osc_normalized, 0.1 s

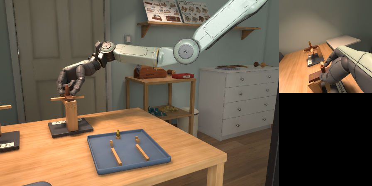R 829 -88 949, 15 69 -71, 98 -22 -1, 14, tips 20 33 149, 21 79 150, 8 53 87, -13 48 79. Base. Camera 641 797 1124, -10 -97 -20, -99 10 0

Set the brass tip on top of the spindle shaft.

[-0.005, -0.025, 0.018, 0.000, 0.000, 0.000, 0.77, 0.000, 0.000, 0.000, 0.000, 0.000, 0.000, 0.000, 0.002, 0.006, 0.000, 0.000, 0.000, 0.000, 0.000, 0.000]
